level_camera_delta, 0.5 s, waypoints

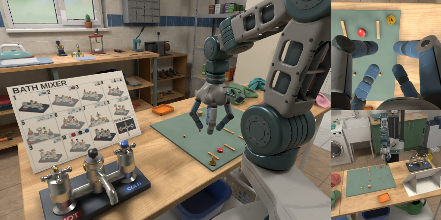R 160 335 616, 0 100 1, -99 0 14, 42, tips 0 -31 157, 30 0 157, 0 30 157, -30 0 157. Base. Camera 478, 1 41 91, 100 -2 0

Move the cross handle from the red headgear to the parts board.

R327450401499500500501t500500500i501500500m500500500r500500500
